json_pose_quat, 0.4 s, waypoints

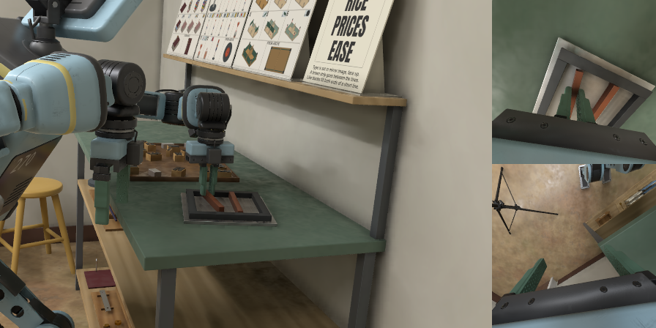R 380 -305 118, 0 0 -100, 0 100 0, 110. L 496 135 38, 0 0 -100, 92 39 0, 11. Base. Camera 625 -1198 410, -3 98 -22, 100 5 8
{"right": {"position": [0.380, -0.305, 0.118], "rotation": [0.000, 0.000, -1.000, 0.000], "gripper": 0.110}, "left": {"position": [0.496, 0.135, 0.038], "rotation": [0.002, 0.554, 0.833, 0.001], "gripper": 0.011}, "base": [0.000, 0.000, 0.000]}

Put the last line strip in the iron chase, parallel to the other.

{"left": {"position": [0.500, 0.137, 0.034], "rotation": [0.002, 0.610, 0.793, 0.001], "gripper": 0.000}}
